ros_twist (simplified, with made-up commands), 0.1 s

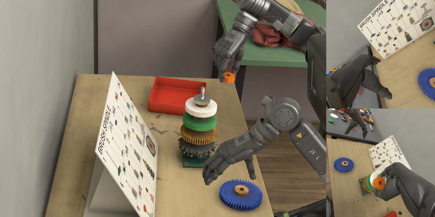R 419 58 290, 0 0 -100, 74 67 0, 23, tips 14 20 124, 15 72 126, 6 45 63, -10 43 56, -22 42 51. L 453 401 185, 0 0 -100, -100 0 0, 96, tips 15 12 123, 21 -106 124, 4 -106 125, -13 -107 122, -28 -104 102. Base. Camera 724 1479 1027, -7 -85 -51, -100 5 6

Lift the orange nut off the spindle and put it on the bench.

right_twist: {linear: {x: -0.113, y: -0.017, z: -0.146}, angular: {x: -0.01, y: -0.03, z: -0.63}}
right_gripper: {position: 0.008}
right_thumb: {thumb_x: 0.000, thumb_y: 0.000, thumb_z: 0.000}
right_index: {index_x: 0.000, index_y: 0.000, index_z: 0.000}
right_middle: {middle_x: 0.000, middle_y: 0.000, middle_z: 0.000}
right_ring: {ring_x: 0.000, ring_y: 0.000, ring_z: 0.000}
right_little: {little_x: 0.000, little_y: 0.000, little_z: 0.000}
left_twist: {linear: {x: 0.000, y: 0.000, z: 0.000}, angular: {x: 0.00, y: 0.00, z: 0.00}}
left_gripper: {position: 0.096}
left_thumb: {thumb_x: 0.000, thumb_y: 0.000, thumb_z: 0.000}
left_index: {index_x: 0.000, index_y: 0.000, index_z: 0.000}
left_middle: {middle_x: 0.000, middle_y: 0.000, middle_z: 0.000}
left_ring: {ring_x: 0.000, ring_y: 0.000, ring_z: 0.000}
left_little: {little_x: 0.000, little_y: 0.000, little_z: 0.000}
cmd_vel: {linear: {x: 0.000, y: 0.000}, angular: {z: 0.00}}
